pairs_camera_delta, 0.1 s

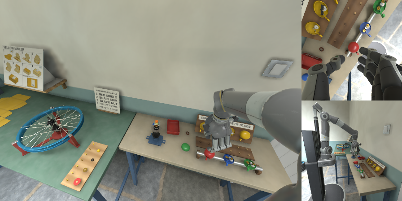R 321 214 635, 12 77 63, 22 60 -77, 39, tips 0 -32 175, 30 30 177, 0 30 178, -30 30 178. Base. Camera 734, 0 -78 -62

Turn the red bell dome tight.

position x=+5 y=+4 z=+2 rotation rx=-0.7 ry=-0.1 rz=-0.2 thumb thumb_x=+0 thumb_y=+0 thumb_z=+0 index index_x=+0 index_y=+0 index_z=+0 middle middle_x=+0 middle_y=+0 middle_z=+0 ring ring_x=+0 ring_y=-1 ring_z=+0 | base forward=+0 left=+0 turn_left=+0.0
